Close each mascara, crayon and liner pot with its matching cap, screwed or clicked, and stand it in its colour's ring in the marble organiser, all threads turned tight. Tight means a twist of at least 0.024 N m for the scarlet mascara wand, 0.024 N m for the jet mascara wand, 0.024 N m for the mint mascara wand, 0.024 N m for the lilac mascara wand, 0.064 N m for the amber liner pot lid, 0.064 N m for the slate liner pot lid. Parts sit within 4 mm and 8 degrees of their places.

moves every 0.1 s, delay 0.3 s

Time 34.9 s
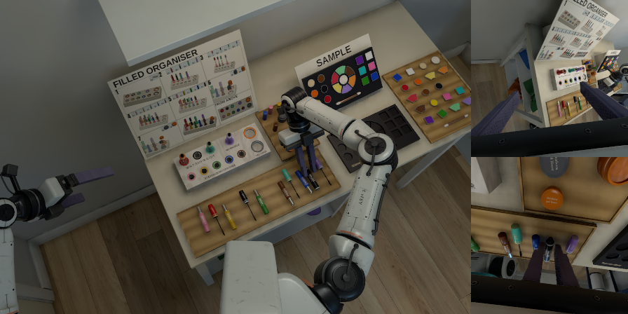C568 R557818367525582449590500544021e584734348 L408760338546574549571436530128e390730234

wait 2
R500500500500499500479
hold
R500500500
hold
R500495500
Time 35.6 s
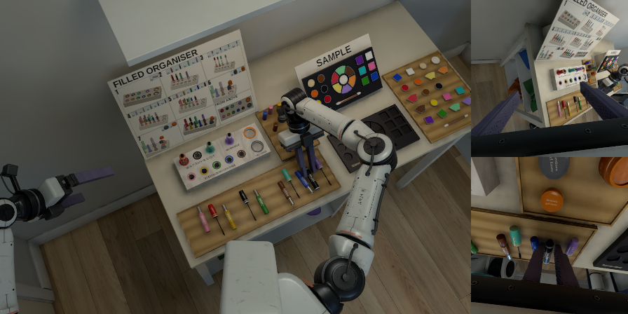C568 R557820367525582449590500544018e583735348 L408760338546574549571436530128e390730234

R500484500
R497470500
R491455500
R486448500
R480452500
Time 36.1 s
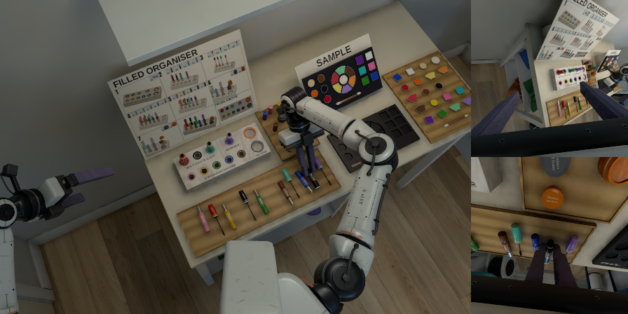C568 R557815367525582449590500545016e585733347 L408760338546574549571436530128e390730234

R473459501503501499500e488483503
R465463504512502500500e492481501
R459467506520502502500e497481498
R456473507525503503500e499482497
R455479509528504504500e498483497
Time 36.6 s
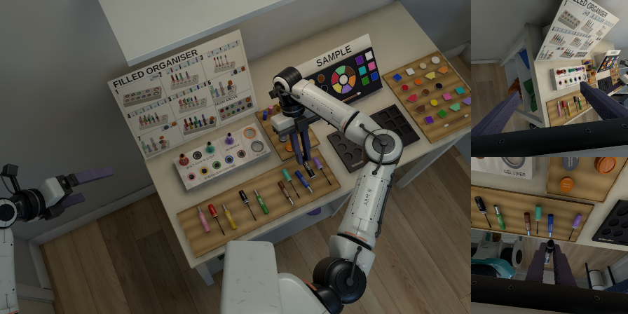C568 R548792368525584451590499544016e583726347 L408760338546574549571436530128e390730234

R454483510530505506500
R453487510532505508500
R451489510533505509500
R448491511534505510500
R443494512537505513500
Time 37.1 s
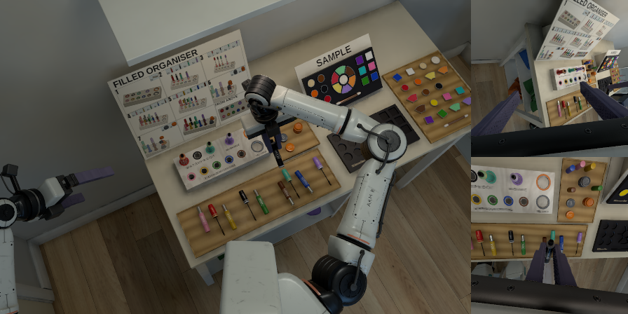C568 R524777372518598496593485534016e581716346 L408760338547574549571436530128e390730234

R441499511537504515500
R443505509534503515500
R446514507528501513500
R450525505519500510500e444513504
R460534503511500506500
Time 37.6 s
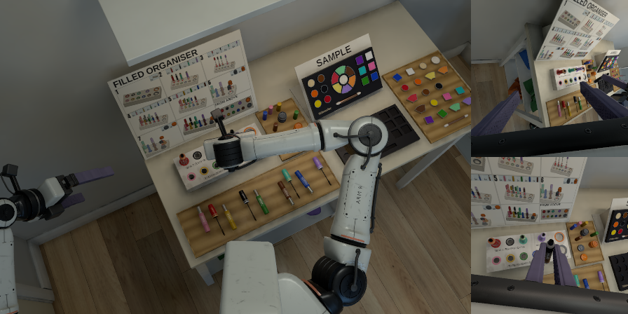C568 R491774379499577564599490513016e561711349 L408760338546574549571436530128e390730234

R473540502
R485538502501500501500
R494529501
R500519501
R501508501
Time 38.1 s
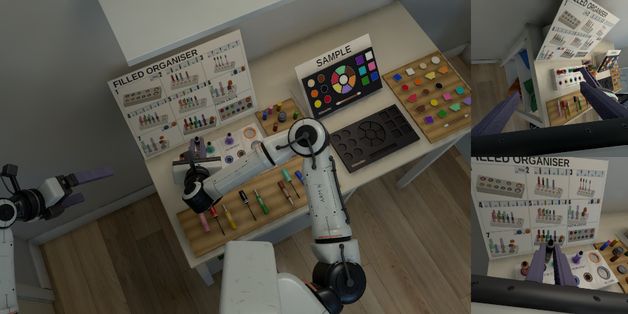C568 R469788380491557582599500511016e539719350 L408760338546574549571436530128e390730234

hold
hold
R501503500
R501506501
R500509500
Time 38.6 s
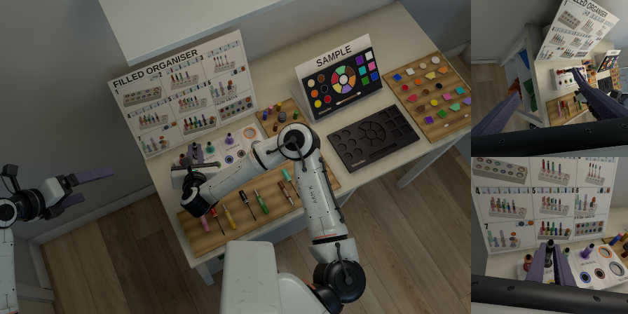C568 R467796380491557581599501511016e536724351 L408760338546574549571436530128e390730234

R500511500
R500513500
R500515500
R500514500500499500500
R500511500
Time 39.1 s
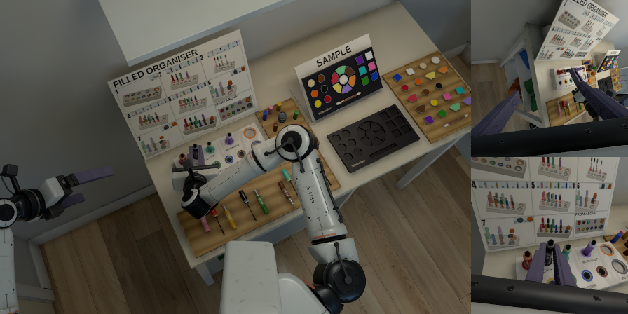C568 R467801380491557582599500511016e535726351 L408760338546574549571436530128e390730234

R500507500
R500504500
hold
hold
R500500500500500500510
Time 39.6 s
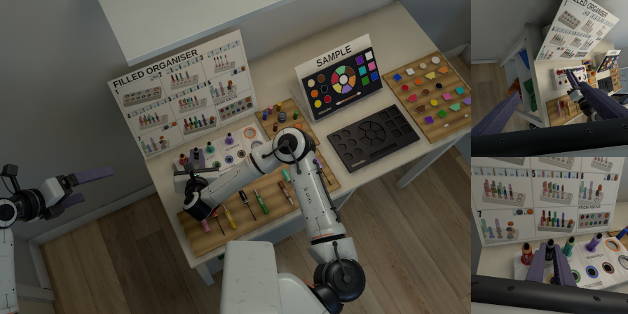C568 R467807380490557581599500512016e533730351 L408760338546574549571436530128e390730234

R500500500500500500508
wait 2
R500499498
R501494491
R502489483498500499500
R505491476487500494500
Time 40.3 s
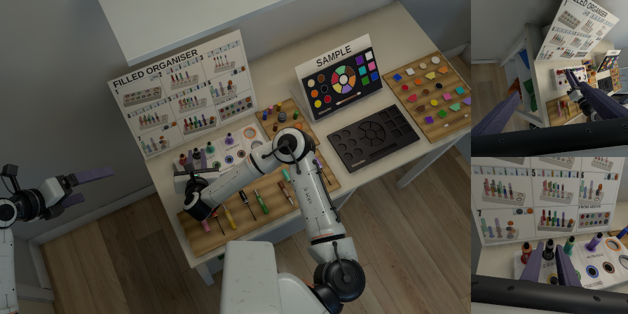C568 R467807380490557582599500512024e533730351 L408760338546574549571436530128e390730234

R509497470475499488500
R511502464467496485500
R513505461462495485503
R514506458460494487500
R514507457459493488500
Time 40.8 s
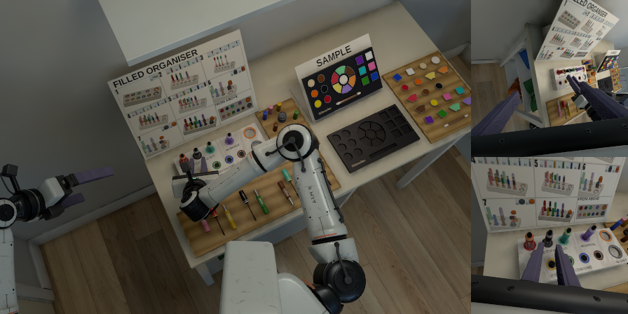C568 R470803370496572569599493513024e536725351 L408760338547574549571436530128e390730234

R514508457458493490500
R513508458459493492500
R512510464464494494500
R509512472470496496500
R506513482481497498500
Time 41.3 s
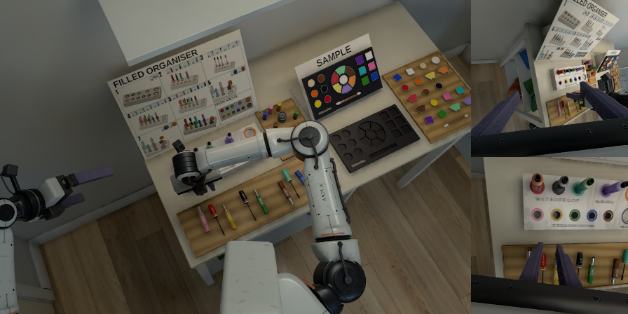C568 R477807347513599502593487534027e542727352 L408760338546574549571436530128e390730234

R504512491491499499500
R501507496497500500500
hold
hold
R500505501
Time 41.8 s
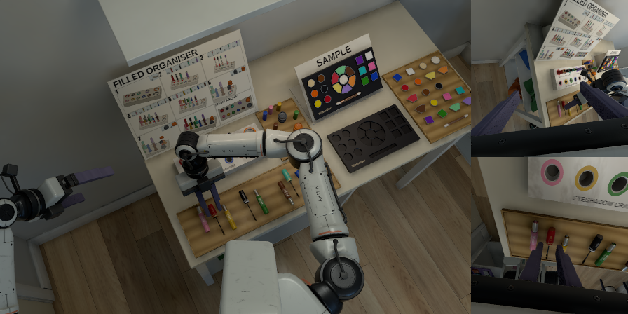C568 R482813334521588458590500544027e541739352 L408760338546574549571436530128e390730234

R499510501
R499512500
R500511500
R501509500
R500506500500500500473
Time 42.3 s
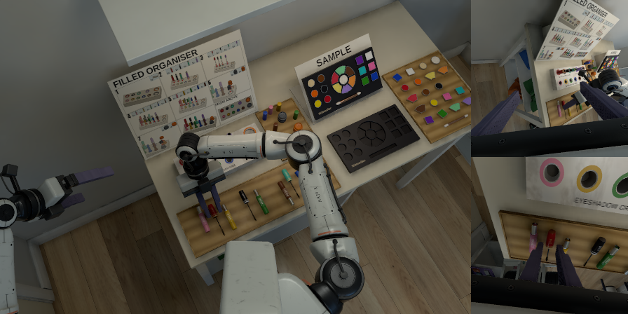C568 R482816334520588458590500544027e540740352 L408760338546574549571436530128e390730234

R500503500
hold
hold
hold
hold
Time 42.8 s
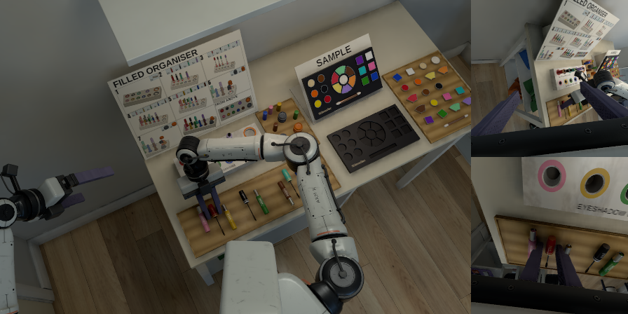C568 R482820334521588458590500544023e540742352 L408760338546574549571436530128e390730234

R500498500
R500489501502500500500
R499478503505500500500
R494467511515502501500e504470502 Le500499500
R489460520527504503500
R484458530536505505500
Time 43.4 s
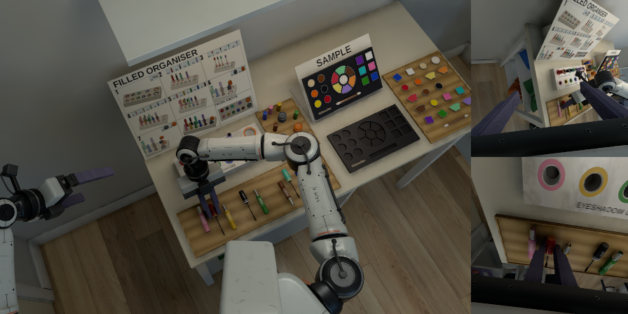C568 R482818334521589459590500544018e540741352 L408760338546574549571436530128e390730234

R480460538540506506500
R476463542542507509500
R474467543542507511500
R474470544542506513500
R475472543541504514500
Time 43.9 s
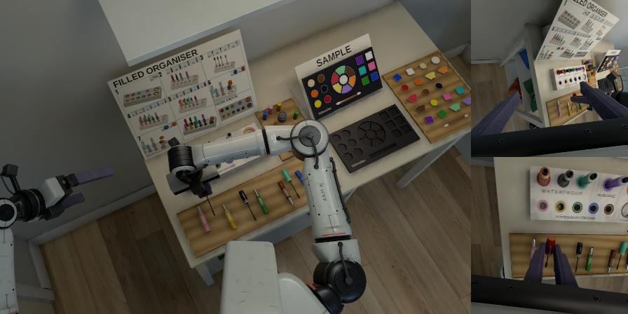C568 R473795349511598517594484530018e539717350 L408760338547574549571436530128e390730234

R477477536536502514500
R481484529530501513500
R487494520521501510500
R492501512512500506500
hold
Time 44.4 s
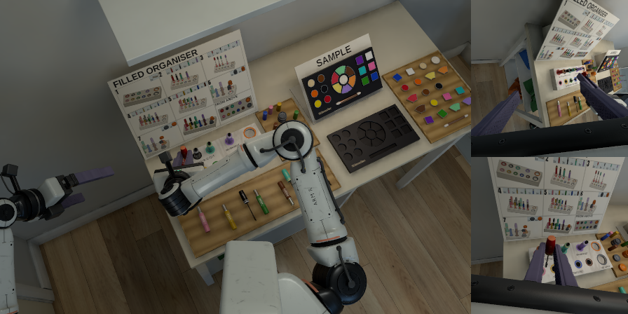C568 R461781370496565576599492513018e529711346 L408760338546574549571436530128e390730234

R500501501501500500500
hold
hold
R500504500500500500500
R500507499
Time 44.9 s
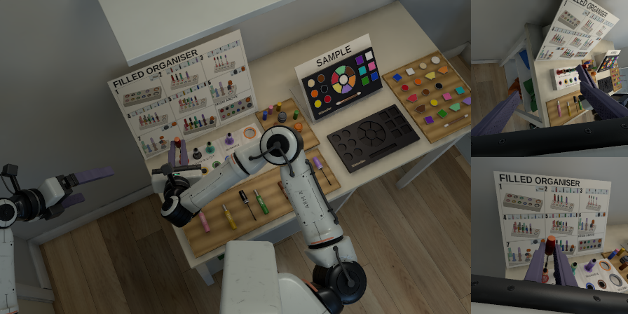C568 R457779376490547588599500511018e524714345 L408760338546574549571436530128e390730234

R500512499
R500516500
R500519500
R500518500
R500514500
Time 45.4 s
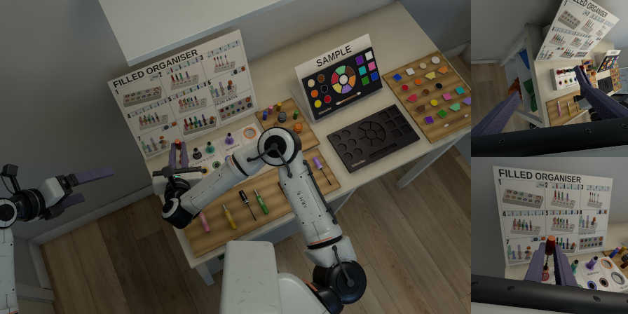C568 R457784376490547588599500511018e523717345 L408760338546574549571436530128e390730234

R500509500
R500505500
hold
hold
hold
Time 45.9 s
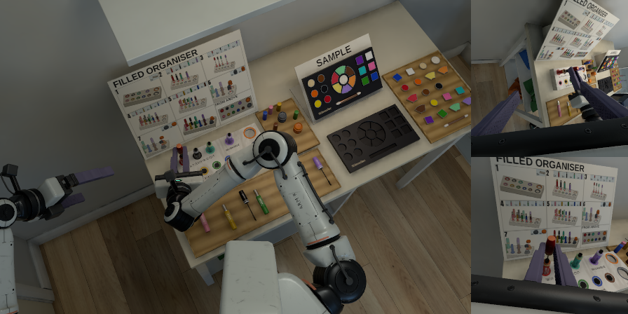C568 R457791376490547588599500511018e521721345 L408760338546574549571436530128e390730234

R500503500
R500507500
R500510500
R500512500
R500512500
R500510500
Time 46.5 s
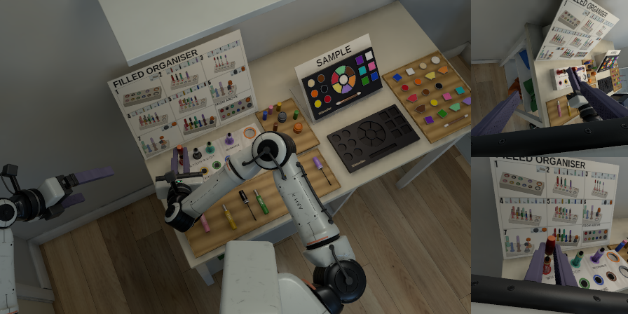C568 R457793376490547588599500511018e521722345 L408760338546574549571436530128e390730234

R500508500
R500507500
R500504500
R500502500
hold
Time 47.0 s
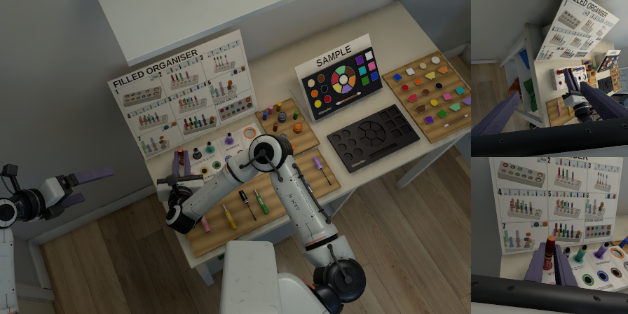C568 R457799376490547588599500511018e519725345 L408760338546574549571436530128e390730234

hold
R500501500500500500510
R500501500500500500508
hold
R500501500
R500500500496497500500
R500500500490493499500
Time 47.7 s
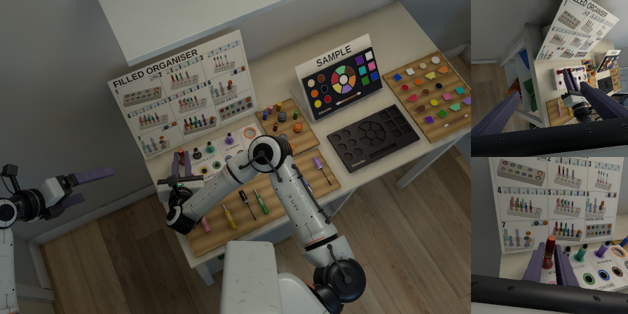C568 R457800376490547588599500511026e519726345 L408760338546574549571436530128e390730234

R500500501484489497500
R500501500478484494500
R501500499475481492500
R500499500475481491500
R499500500478482490500
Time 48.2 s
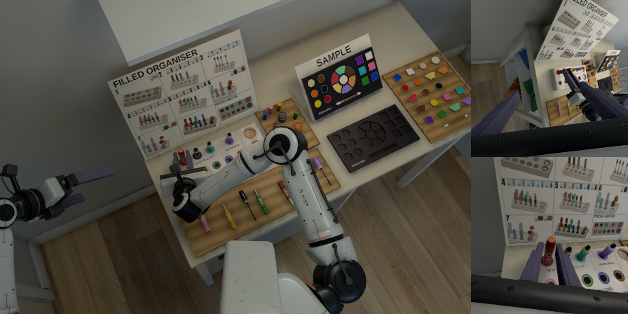C568 R457800376482562576597499524026e528722348 L408760338547574549571436530128e390730234

R499500500480484489500
R500500500483485489500
R501501499485486490500
R501501499487488490500
R500501499489490490500
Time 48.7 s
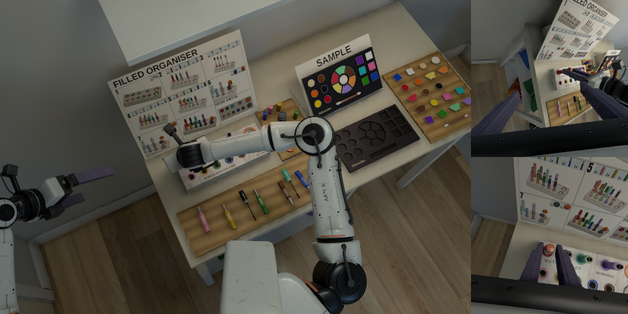C568 R457800376478592532582500557026e544716351 L408760338546574549571436530128e390730234

R500501499490490491500
R500501499491491491500
R500501500493492492500
R501501499494492492500
R501500499495494494474
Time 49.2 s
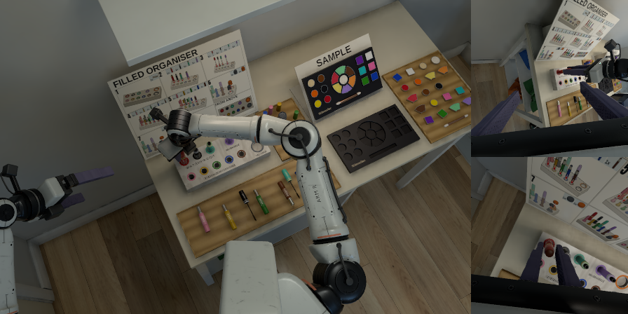C568 R457800376492599507569501573026e534721350 L408760338546574549571436530128e390730234

R500500500
R500500501
hold
hold
hold
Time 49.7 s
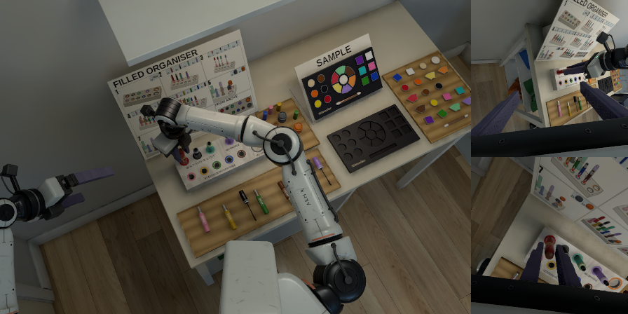C568 R457800375500600500562501578018e527723348 L408760338546574549571436530128e390730234

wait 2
R500502500500513500500
R500503500500528500500
R500504500500539500500
R500505500500548500500e498497499
R501505500500552500500e496495499
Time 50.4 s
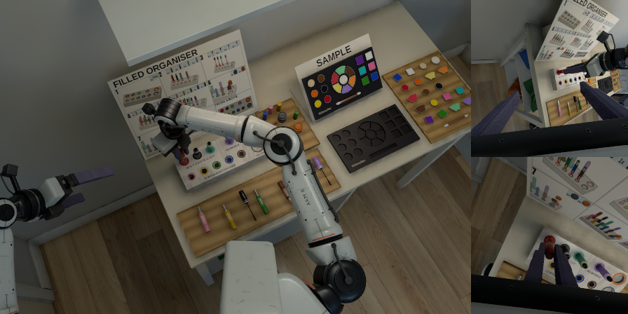C568 R457800375499600500577501564018e527723348 L408760338546574549571436530128e390730234

R501505500500552500500e498496499
R501505500500552500500e497496499
R501505500500552500500 L500500501
R501505500500552499500
R501505500499552499500
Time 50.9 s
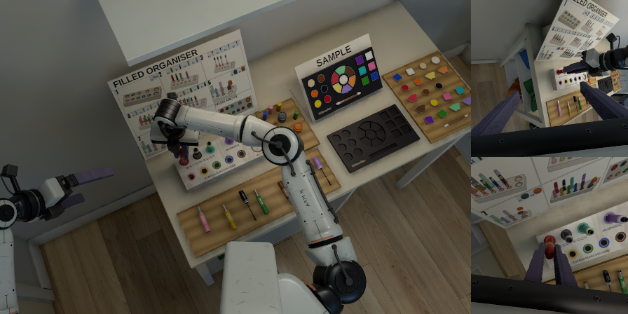C568 R457800375499600500599501483018e526721347 L408760338546574549571436530128e390730234

R501505500500552500500
R501505499500553500500
R501505499499553500500
R501505499499552499500e495497497
R501505499499552499500e495495496
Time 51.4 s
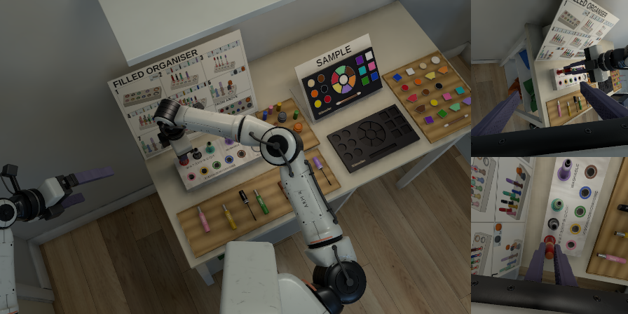C568 R457801375499600501540501408018e525719346 L408760338546574549571436530128e390730234

R501505499499552499500e499501499
R501505499499552500500e500503501
R501505499499552500500e499501500
R501505499500552499500e500505501
R500505499500553499500
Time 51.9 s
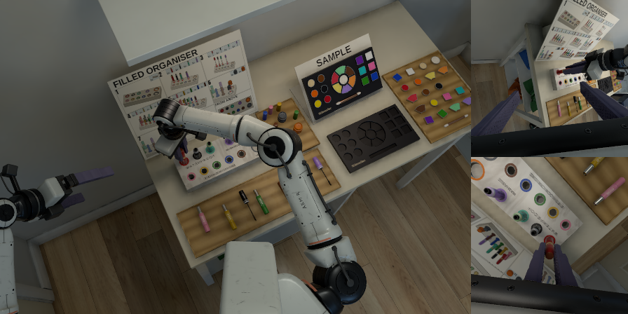C568 R457801376500600500444500417018e524717345 L408760338546574549571436530128e390730234

R501505499499553500500
R500505499499552500500
R500505499499552500500e500503501
R500505499499552500500
R500505499499552500500e501504501
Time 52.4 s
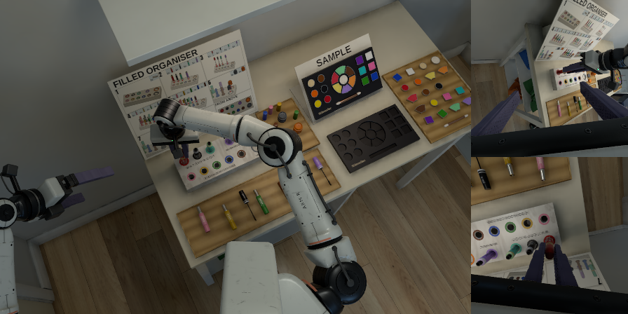C568 R457801376500600500400500502018e524717345 L409760338546574549571436530128e390730234

R500505499500552500500e501505502
R500505499500552500500e500500500
R500505499499551500500
R500505500499544500500
R500505499500534500500
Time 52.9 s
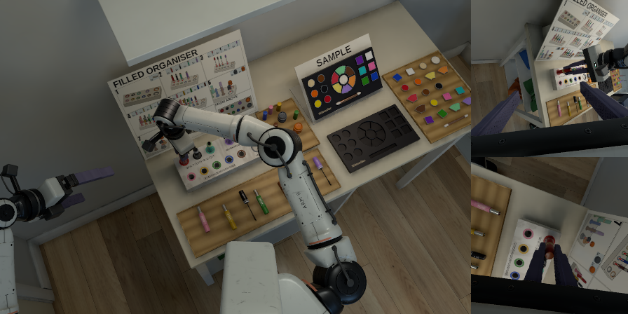C568 R457801375500600500447500585018e524717345 L408760338546574549571436530128e390730234

R500505499500519500500
hold
hold
R500503500
R500501500500500500510
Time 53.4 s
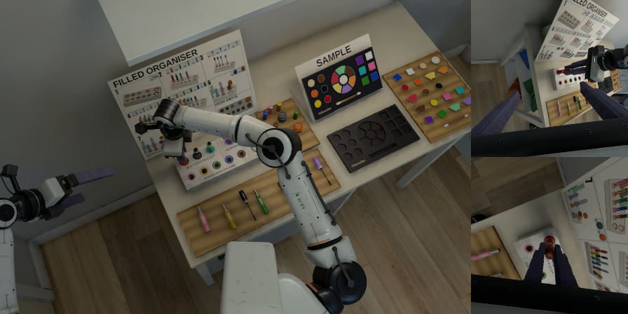C568 R457801375500600500506500600018e523715345 L408760338546574549571436530128e390730234

R500500500500500500508
hold
hold
R500500500500498500500
R500500499500487500500
R500500499500473500500
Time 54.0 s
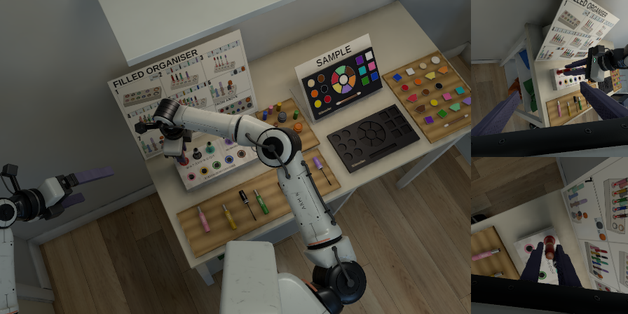C568 R457801375500600500506500600026e523715345 L408760338546574549571436530128e390730234

R500500500500460500500
R501500500500452500500
R500500500500449500500
R500500500500448500500
R500500500500447500500
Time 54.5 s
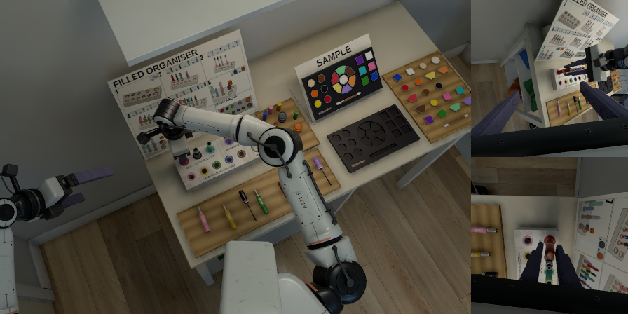C568 R457801375500600500459500591026e524716345 L408760338546574549571436530128e390730234

R500501500500447500500
R500501500500448500500
R500500501500448500500
R500500500500448500500e500501500
R500500500500448500500
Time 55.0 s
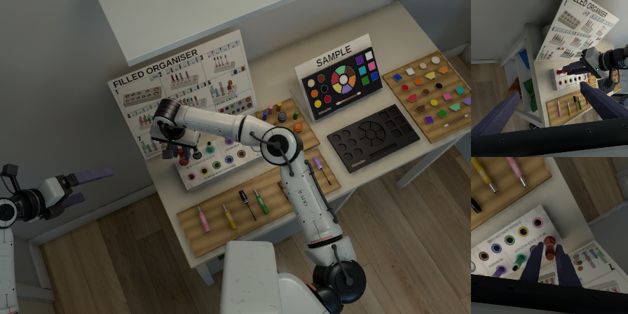C568 R457801375500600500401500514026e525720347 L408760338546574549571436530128e390730234

R500500500500447500500
R500500500500449500500
R500500500500457500500
R500500500500467500474
R500500500500481500500
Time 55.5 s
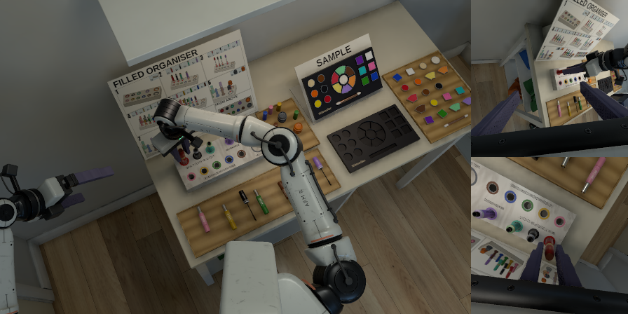C568 R457801375500600500443500418026e526722347 L408760338546574549571436530128e390730234

hold
hold
R500501500500503500500
R500503500500514500500
R500505500500527500500
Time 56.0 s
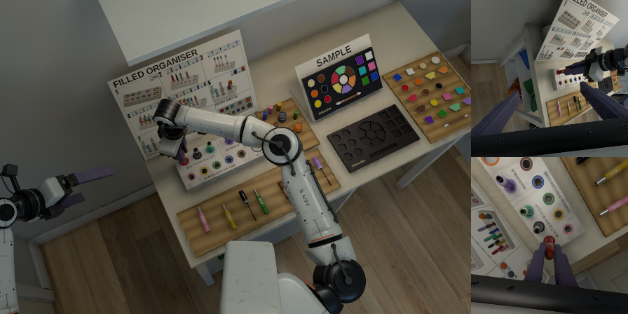C568 R457801375500600500472500404018e526723347 L408760338546574549571436530128e390730234

R500507500500540500500
R500509500500549500500
R500510500500552500500e498498499
R501510500500553500500e497496499
R501511500499553499500
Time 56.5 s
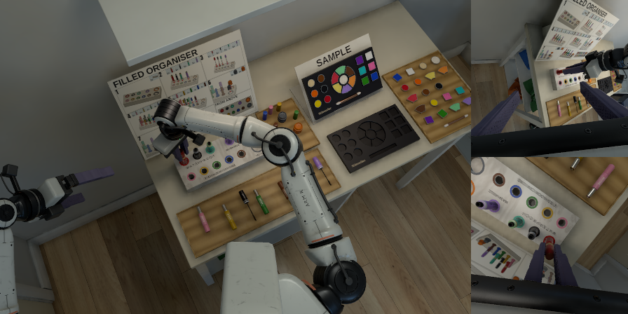C568 R457801375500600500430500428018e526722347 L409760338546574549571436530128e390730234

R501512500499553499500
R501512500500553499500
R501512499500553499500
R501512499499553500500
R501512499499553500500
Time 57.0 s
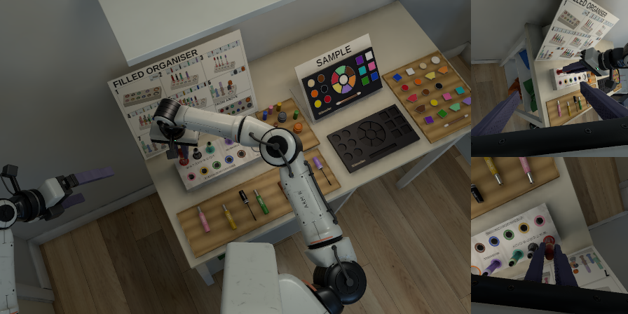C568 R457801375500600500402500521018e525720346 L409760338546574549571436530128e390730234

R502511500499553499500
R502511500499552499500
R502511500499545499500e497497497
R501511499499534499500
R501510499499519499500
